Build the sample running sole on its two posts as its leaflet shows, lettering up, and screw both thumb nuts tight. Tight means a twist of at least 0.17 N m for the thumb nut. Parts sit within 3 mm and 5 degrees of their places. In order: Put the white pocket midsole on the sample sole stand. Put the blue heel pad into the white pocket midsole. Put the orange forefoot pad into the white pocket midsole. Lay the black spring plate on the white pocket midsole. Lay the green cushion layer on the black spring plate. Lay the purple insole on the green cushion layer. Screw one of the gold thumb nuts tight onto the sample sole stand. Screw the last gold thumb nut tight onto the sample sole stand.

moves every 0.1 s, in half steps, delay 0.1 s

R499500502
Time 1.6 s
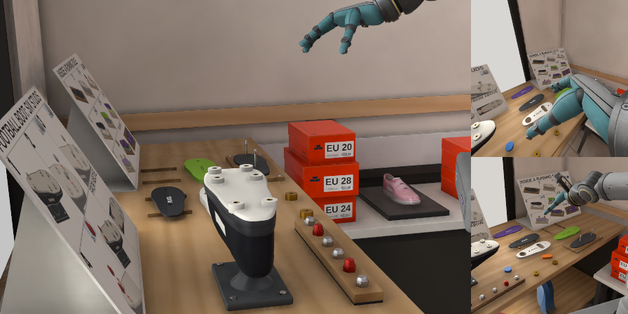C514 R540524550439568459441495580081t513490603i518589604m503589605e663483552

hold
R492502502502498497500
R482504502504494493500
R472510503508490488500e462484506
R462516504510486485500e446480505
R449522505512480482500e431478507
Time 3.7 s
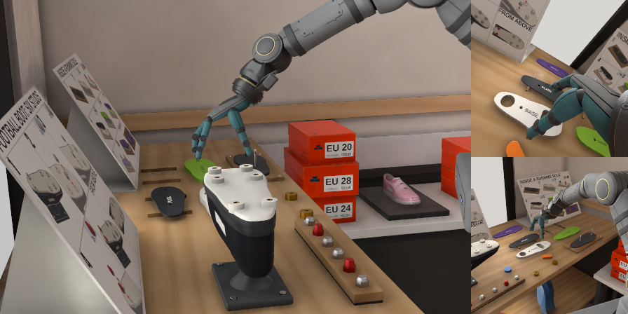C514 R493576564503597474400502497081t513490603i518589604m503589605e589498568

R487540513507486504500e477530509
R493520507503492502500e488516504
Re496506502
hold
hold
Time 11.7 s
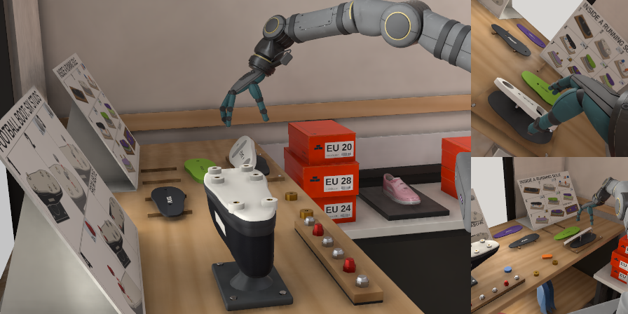C514 R505570629510599487402508483079t513494605i518586605m503585606e587517594

R501500503
R504500505 B501500502
R508500505 B502499504
R513498509500502500500 B503498506
R518498512500504500500 B505498508
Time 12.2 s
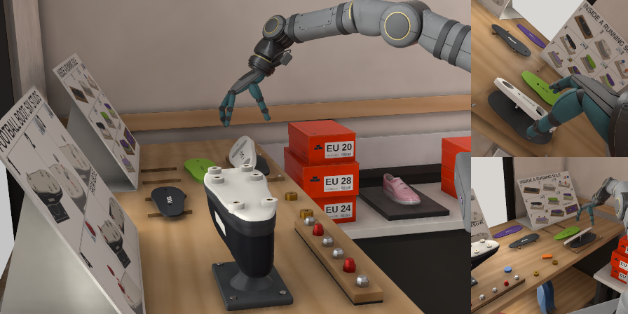C514 R505570628510599487402508483081t513491604i518587605m503587606e587516594

R523500515500506500500 B506498510
R527500518500506500500 B507498511
R532500521500506500500 B507497513
R537498524500506500500 B508496516
R540498526500508500500 B510496517
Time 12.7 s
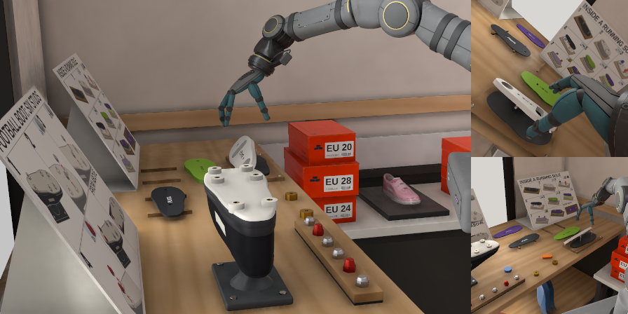C514 R505570628510599487402508483081t513491604i518587605m503587606e586511594

R543500529501508498500 B511496518
R545500530499510497500 B511496520
R550498533500510500500 B512495521
R553498532500510500500 B512495522
R553500535500510500500 B513495522
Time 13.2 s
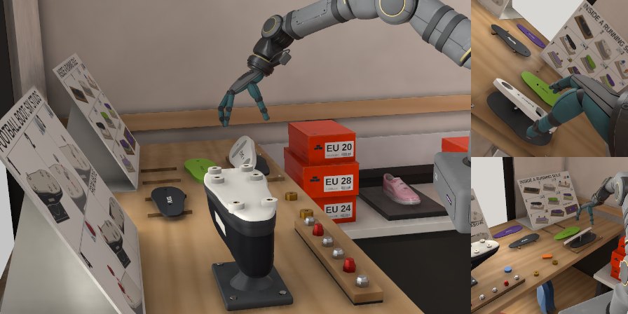C514 R505570628510599487402508483081t513491604i518587605m503587606e584505594

R556500535500510500500 B513495523
R555500536498512499500 B514495524
R558500536499512497500 B514495524
R557498537501512498500 B514495524
R558500536501510498500 B513495524
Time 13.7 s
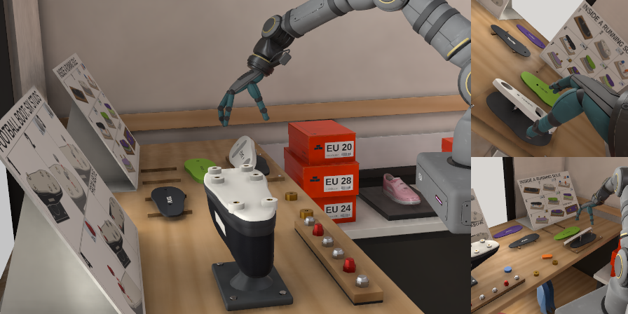C514 R504570629510599487402508483081t513491604i518587605m503587606e582498594

R558498536500510500500 B513495524
R556500535500510500500 B513495523
R553500535500512500500 B513495523
R550500533498510499500 B513495522
R550498530498510499500 B512495521
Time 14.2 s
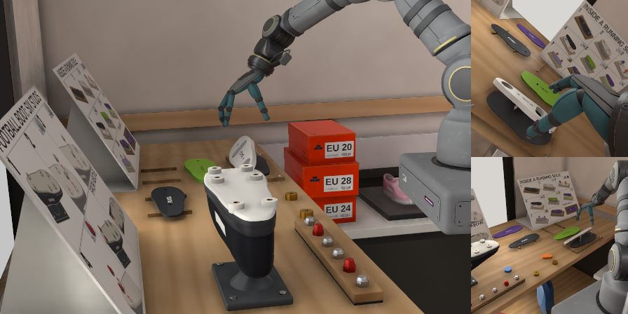C514 R505570629510599487402508483081t513491604i518587605m503587606e579494593

R547500531499510497500 B511495519
R546498528501508498500 B510496518
R540500526500508500500 B510496517
R536500521500506500500 B509497516
R532500521500506500500 B508497514
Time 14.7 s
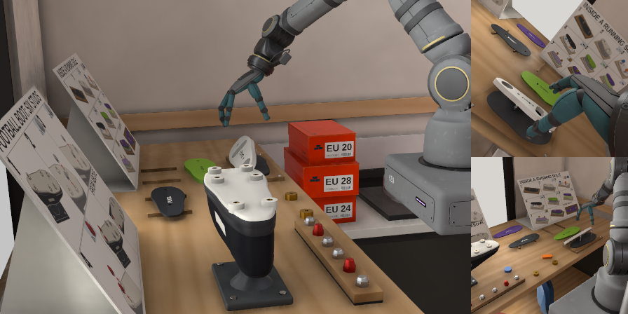C514 R505570629510599487402508483081t513491604i518587605m503587606e576491592

R530498517500506500500 B506497512
R525498516500506500500 B505498510
R520500513 B504498508
R513500509 B504498506
R509500508500502500500
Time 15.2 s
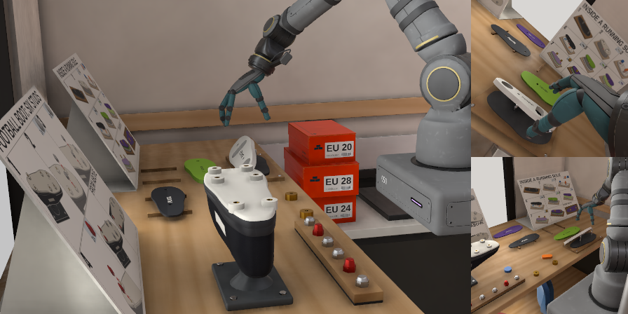C514 R505570629510599487402508483081t513491604i518587605m503587606e575489591

B501500501
hold
hold
hold
R491502496504502493500
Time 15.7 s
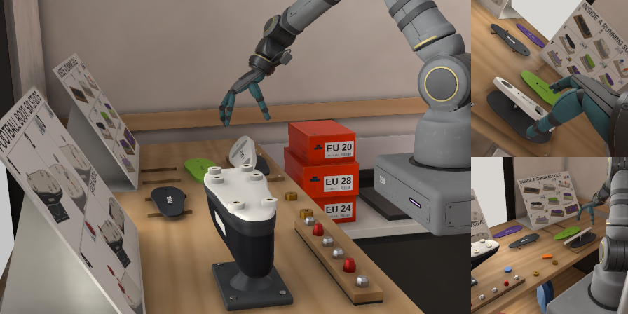C514 R505570629510599487402508483081t513491604i518587605m503587606e574489591

R484504492510506488500
R474508485516508479500
R468508484519508474500
R462510482521510471500
R460512481521510468500
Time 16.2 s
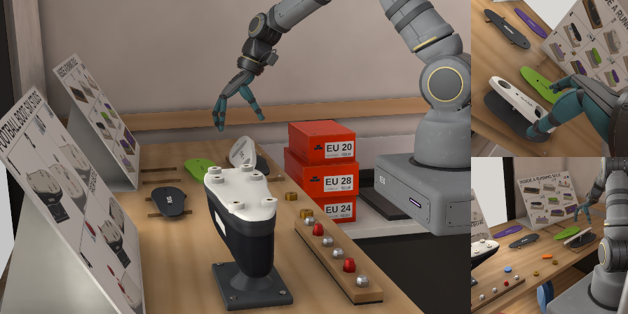C514 R501571627523597496403523490081t513491604i518587605m503587606e570490588

R463514480519508467500
R467514485518506466500
R474518488514504464500
R479520491511502462500
R486524496506500461500
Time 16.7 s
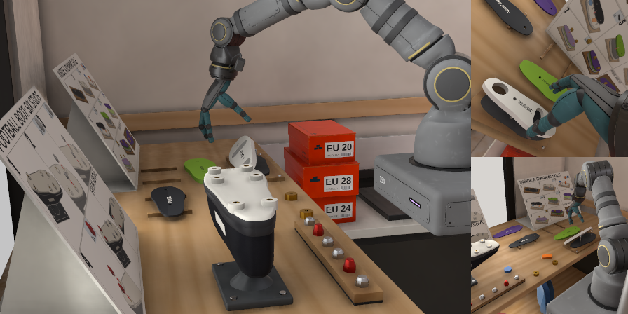C514 R494574624549587506413549499081t513491604i518587605m503587606e558497583

R492524497503500463500
R496522499499500468500
R498518499500500474500
R500510500501500484500
R500504500500500493500
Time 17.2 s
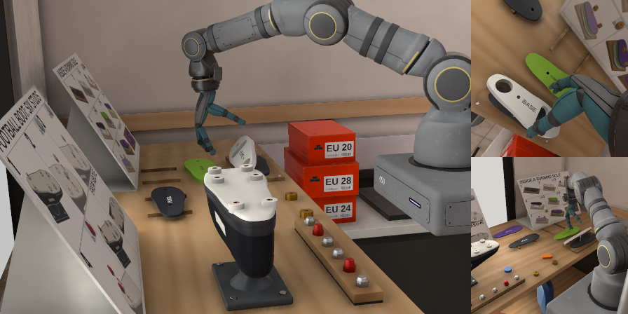C514 R493579624569572508428570500081t513491604i518587605m503587606e547513585

hold
hold
hold
R509512501t500501500
R519524503
R527532506499498502500
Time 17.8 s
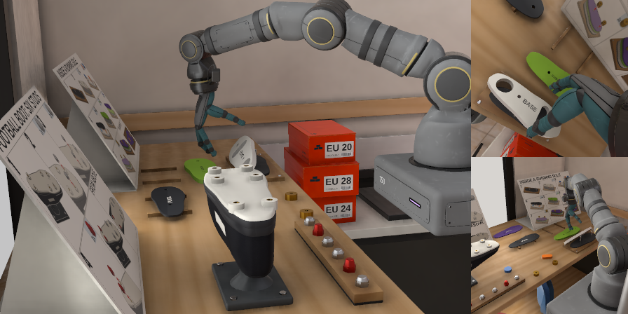C514 R494580624571570508429571500081t513491604i518587605m503587606e546515585

R529534507
R526530505
R522524503
R518518502
R513512502
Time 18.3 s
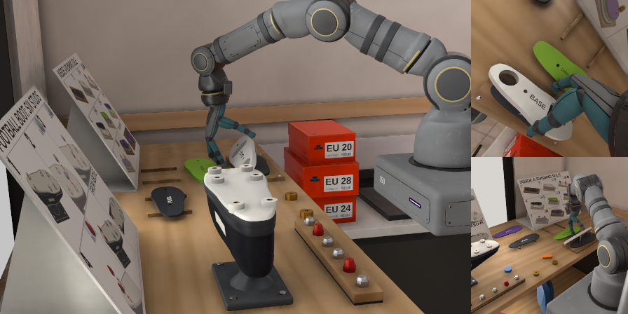C514 R500587625570571508429570499081t513492604i518587605m503587606e548511584

R506506502498500499500
hold
R500500500
hold
hold
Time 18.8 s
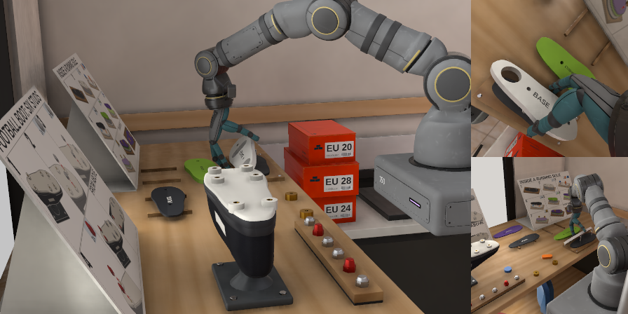C514 R501588625570571507429571499081t513492604i518587605m503587606e549510585

Rt500506501i500497501m500498500
Rt500508501i500495501m500496500
Rt500507501
Rt500505500i500497499m500496499
Rt500504500i500497500m500496500
Rt500499500i500497500m500495500
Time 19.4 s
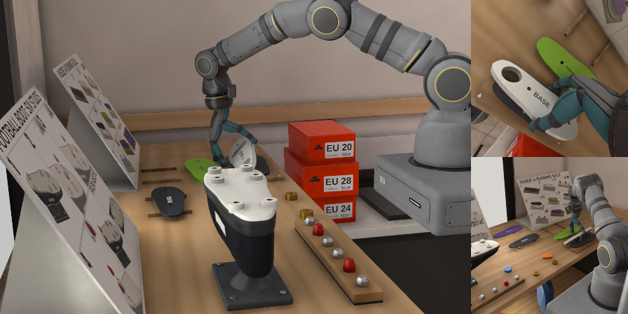C514 R501588625570571507429571499069t513500605i518581606m503582605e549510584

Ri500496500m500495500
Rm500501500
Ri500497500m500501500
Ri500496500
Rt500505501i500498500m500498500
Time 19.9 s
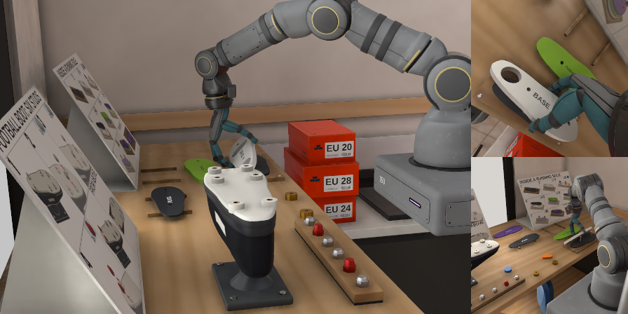C514 R501588625570571507429570499069t513498604i518577606m503581605e549510584

Rt500514501i500493500m500495500
Rt500523500i500488500m500492500
Rt501523500i499485500m500492500
R500498500501500503500t501522499m500491500
R500492500500500507500i499484500
R499484502497498515500
